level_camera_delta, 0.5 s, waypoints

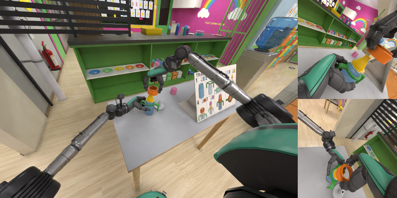R 40 300 436, 1 100 -1, -93 1 36, 52, tips 15 11 124, 24 77 125, 7 78 125, -10 42 56, -22 42 51. L 24 423 443, 96 29 2, 1 1 -100, 54, tips 15 -11 124, 21 -79 126, 4 -79 125, -13 -77 121, -27 -74 109. Base. Head -27 33. Camera 490, 4 65 76, 100 -6 0

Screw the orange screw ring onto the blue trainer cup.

R491538507501511500485t502525496i499488498m500488497r499500501l501499500 L500500500500500500485t500469494i499518497m500510498r500503500l500499500 B500500500 E500500
